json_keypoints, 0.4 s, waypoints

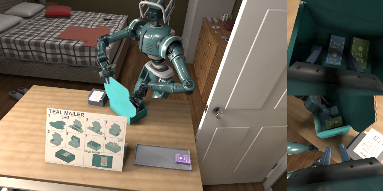R 468 78 124, -5 53 -85, 99 10 0, 28. L 435 304 21, 46 4 -89, 10 -99 1, 76. Base. Camera 1018 1156 973, -49 -62 -61, -81 58 7
{"right": {"points": [474.0, 14.6, 225.6, 443.6, 75.7, 124.0, 491.6, 80.8, 124.1]}, "left": {"points": [379.7, 298.9, 126.9, 440.2, 256.2, 20.9, 430.3, 352.0, 20.3]}, "base": [0.0, 0.0, 0.000]}

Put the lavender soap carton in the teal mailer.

{"left": {"points": [379.5, 309.1, 205.0, 440.4, 267.8, 98.7, 428.3, 363.3, 98.3]}, "base": [0.0, 0.1, 0.000]}
